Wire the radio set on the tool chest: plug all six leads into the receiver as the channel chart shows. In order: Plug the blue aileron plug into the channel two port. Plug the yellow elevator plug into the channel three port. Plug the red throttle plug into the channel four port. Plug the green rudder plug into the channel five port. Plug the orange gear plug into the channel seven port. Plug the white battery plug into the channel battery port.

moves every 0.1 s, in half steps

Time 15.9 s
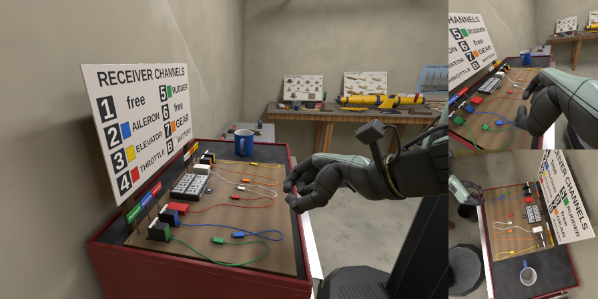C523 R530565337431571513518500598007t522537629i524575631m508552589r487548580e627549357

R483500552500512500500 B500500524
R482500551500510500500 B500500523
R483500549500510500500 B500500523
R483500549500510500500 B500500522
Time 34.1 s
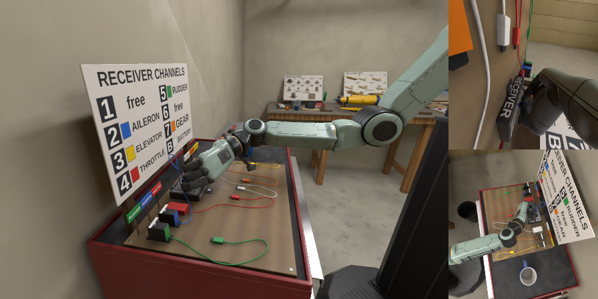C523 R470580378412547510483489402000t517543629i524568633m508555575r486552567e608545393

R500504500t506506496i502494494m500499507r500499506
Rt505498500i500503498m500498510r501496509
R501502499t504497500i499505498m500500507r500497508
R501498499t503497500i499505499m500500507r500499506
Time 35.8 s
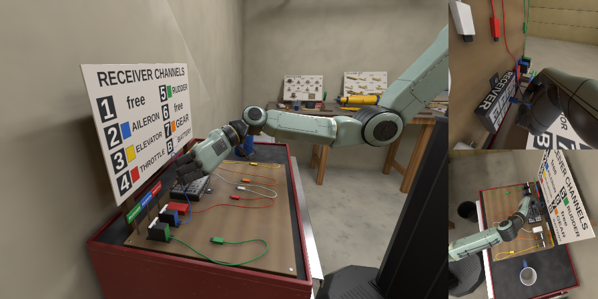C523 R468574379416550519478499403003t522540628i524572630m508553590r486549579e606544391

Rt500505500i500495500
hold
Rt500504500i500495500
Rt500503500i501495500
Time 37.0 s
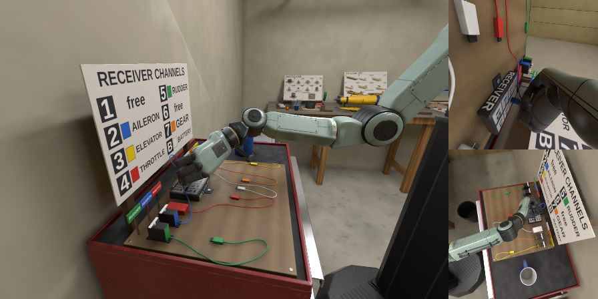C523 R468575379415550519478499403000t521548628i525562630m508552587r486549576e606544391

R503514500m500500496r500500497
R503516500m500500496r500500497
Rm500500496r500500497
Rm500500496r500501497
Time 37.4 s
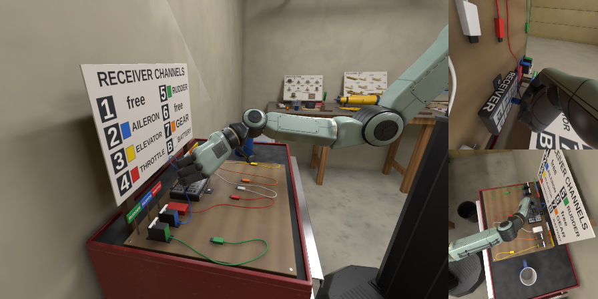C523 R468575379415550519478499403000t521549628i525562631m508552582r486549573e606544391

Rm500500496r500501497
Rm500500496r500501497
Rt502507497
R501510501t502503498i501496497m500500501r500500501
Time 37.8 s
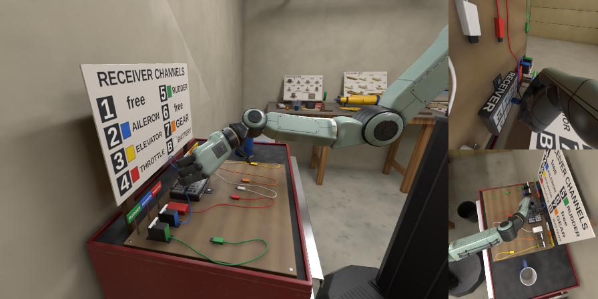C523 R468575379415550519478499403000t521549628i525562631m508552577r486550569e606544391

R501504501t501497500i500504499m500500506r500499506
R501500501t501492501i499509500m500500511r500499510
R503494500i498509500m500500509r500499507
R514490496t501494501i499508501m499501506r500500504
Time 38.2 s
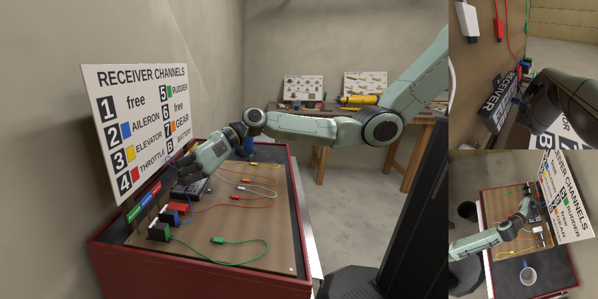C523 R469574379416550519478499403001t522541629i524572630m508552588r486548579e606544391

R527488494t500498500i500503500
R532488491i500499500
R531486492i500499500
R527486494497504497500
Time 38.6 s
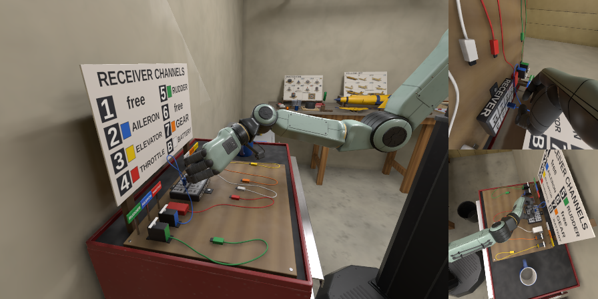C523 R476572377416550519477499403004t522540629i524573631m508553590r486549580e612548390

R524486494495506493500
R524482497490510491500
R530482502484516485500
R538486512478526480500
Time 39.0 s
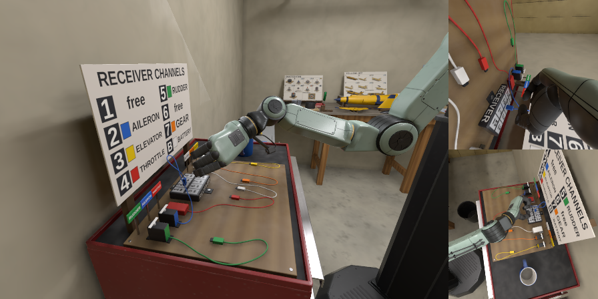C523 R482568378423560522467492406003t522540629i524573631m508553590r486549580e617550389

R542490521472532478500
R544496528466538475500
R544496531462544474500
R542500531463546475500
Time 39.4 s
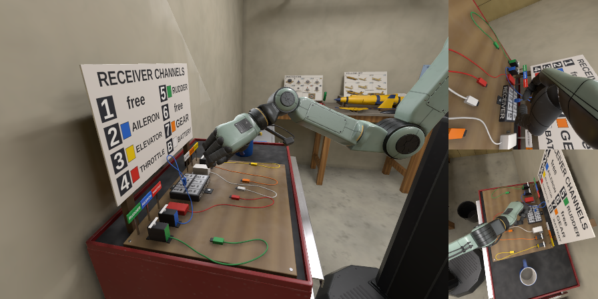C523 R493568384444579524438478425003t522540629i524573631m508553590r486549580e622553389

R537502530463548478500
R537502530462550480500
R537502530462552480500
R536502529463554481500
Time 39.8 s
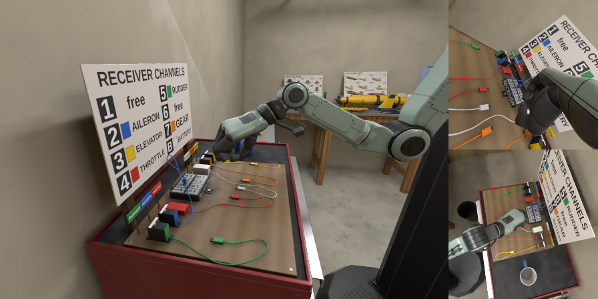C523 R502569390465592516411473462003t522540629i524573631m508553590r486549580e627555389

R534504528465556482500
R536504526465558485500
R534504525467558487500
R534504525470560489500
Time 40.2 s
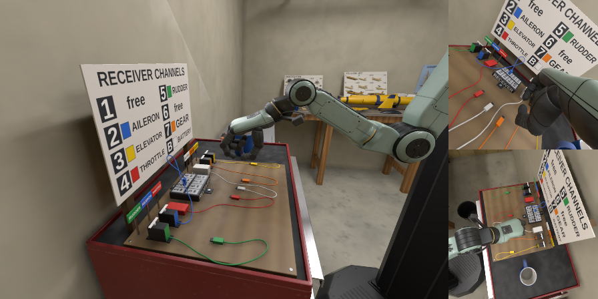C523 R511570396480598502403479511003t522540629i524573631m508553590r486549580e630556389

R531504525473562492500
R533506523474564493500
R533506523477564496500
R532506521480564498500
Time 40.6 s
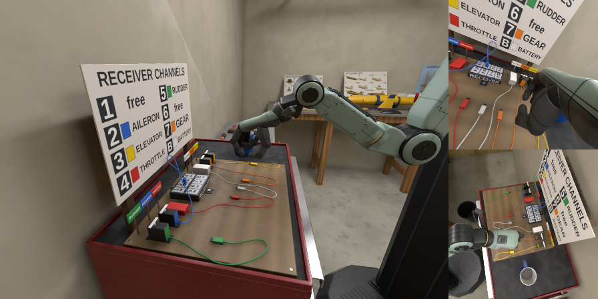C523 R518571401481598491420490559003t522540629i524573631m508553590r486549580e633557387

R532504521482566500500
R534506522485568502500
R532506521486566507500
R532506521489566509500
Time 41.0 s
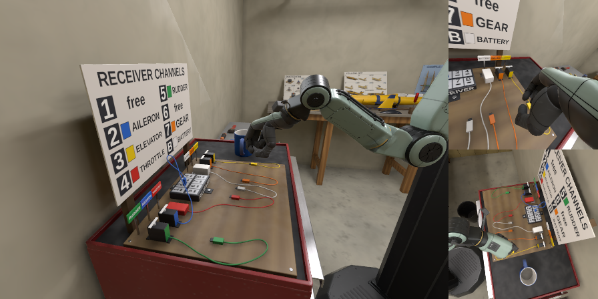C523 R525572406471595491460497592003t522540629i524573631m508553590r486549580e635558385

R534508522492566512500
R534508522494562513500
R532510521497556513500
R528510519498548511500
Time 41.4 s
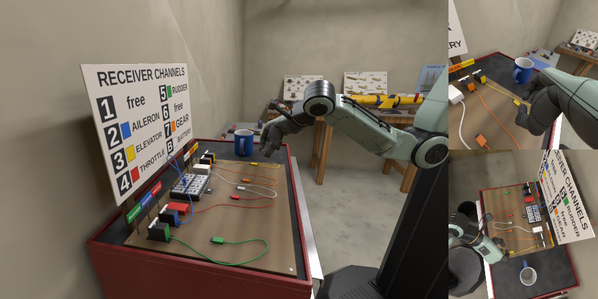C523 R532573412459591503506499600003t522540629i524573631m508553590r486549580e636558384

R525512517499538510500
R524516521502524507500
R521522524500512503500
R510530519500506500500
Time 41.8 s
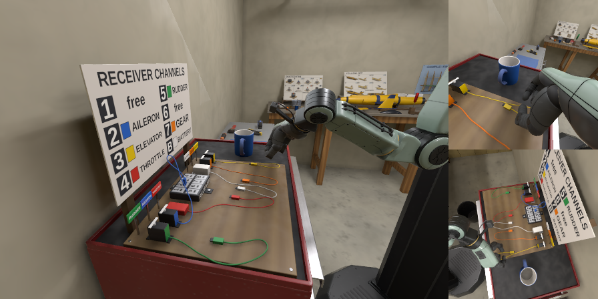C523 R537577417456589510522500598003t522540629i524573631m508553590r486549580e639559384

R495536509
R492524503
hold
R499500499
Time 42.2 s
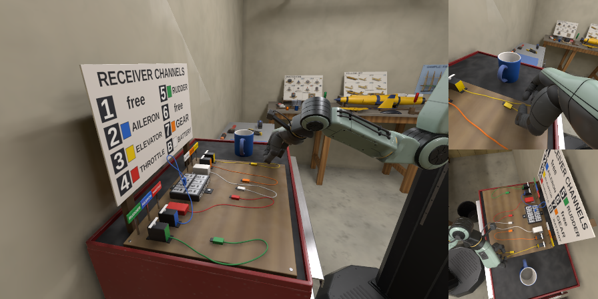C523 R536582418456589510522500597003t522540629i524573631m508553590r486549580e640559384

hold
Rt500498500i500501500
R489504501500504500500t500497500i500502500
R475508502499508501500
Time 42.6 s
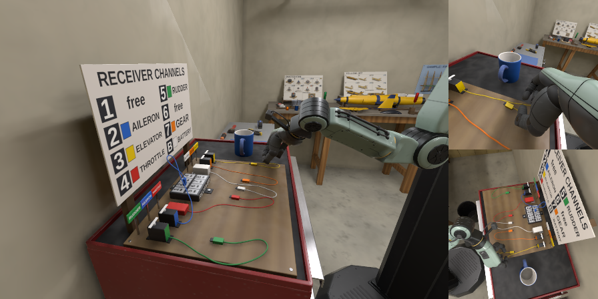C523 R534582418456589511524500597006t522538629i524574631m507553590r486549580e639559384

R469510502500512500500t500499500
R470514503500514500500
R477520501
R487524499500504500500
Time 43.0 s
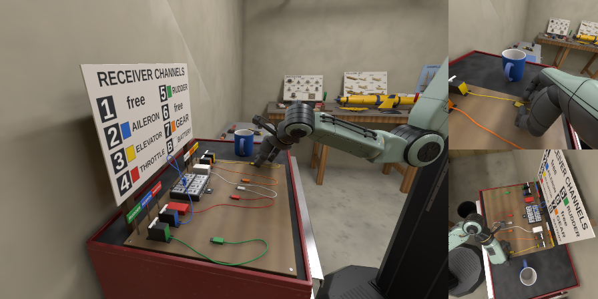C523 R528586418457589514532500595007t522537629i524575631m507553590r486549580e631557384

R494520500
R500514500
R501508501
Ri499501500
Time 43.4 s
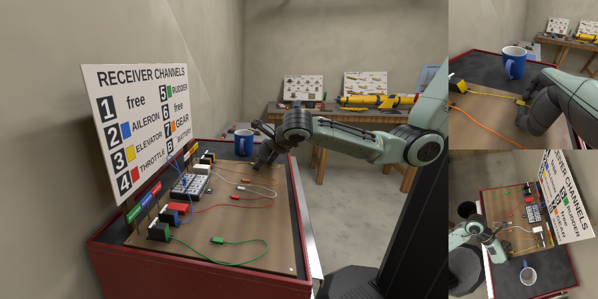C523 R528588418457589515532500595007t522538629i524574630m507553590r486549580e631556384

R501504499
hold
Rt500501500i500500501
Rt500504500i500496501
hold
Rt500504500i500495500
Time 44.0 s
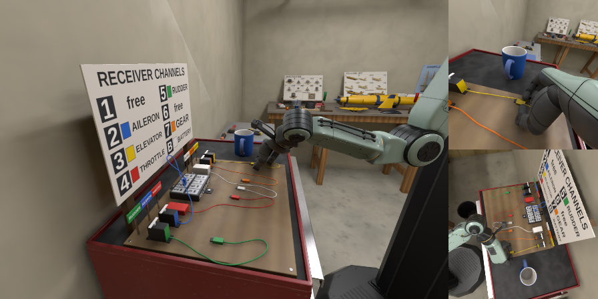C523 R528588418457589515532500595003t522541628i524572631m507553590r486549580e631556384

Ri501495500
Rt500503500i501495500
Rt500499500i500499500
Rt500503498i500497498m500500497r500500498
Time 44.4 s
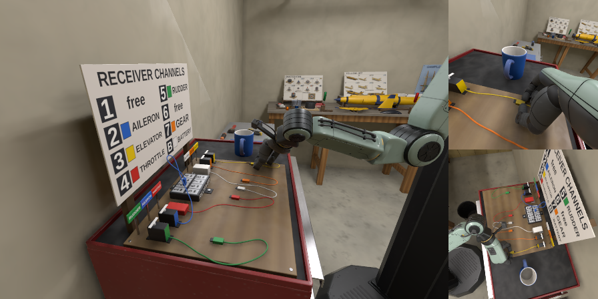C523 R528588418457589515532500595000t523542629i525569631m507553590r486549580e631556384

Rt500504498i500495498m501499496r500500496
hold
Rm500500496r500500497
Rm500500496r500500497
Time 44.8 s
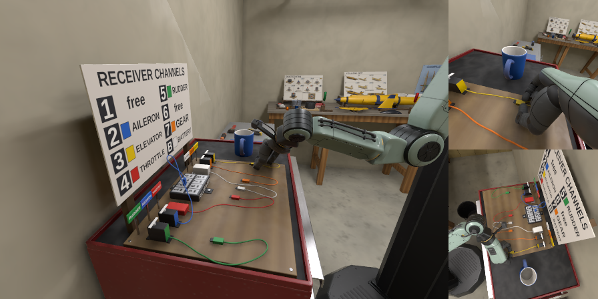C523 R528588418457589515532500595000t522542628i524569630m508552585r487549575e631556384

Rm500500496r500500497
Rm500500496r500501497
Rm500500496r500501497
hold
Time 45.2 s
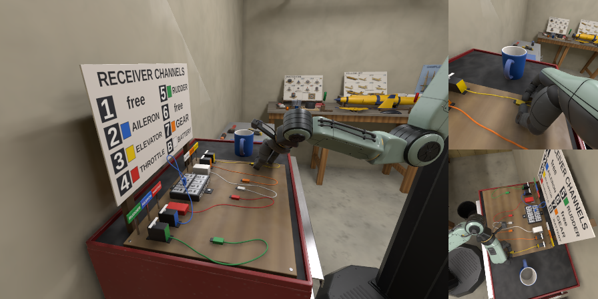C523 R528588418457589515532500595000t522542628i524569630m508552580r486550571e631556384

Rm500501497r500501497
R499494499
R499480499
R494464500m500501499r500501499
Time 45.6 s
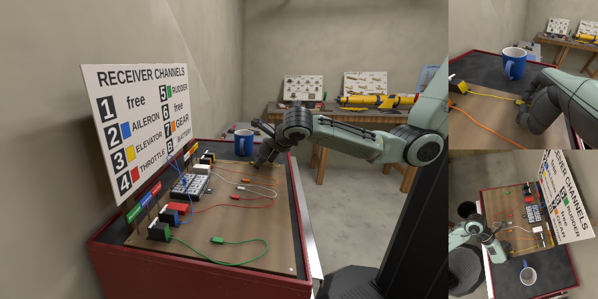C523 R528586418457589515532500595000t522542628i524569631m508553577r486551569e630556384

R489454504t500502499i500497498m500500501
R482456505i500498499m500500503r500500502
R475464507m500499504r500499503
R480478504r500499504
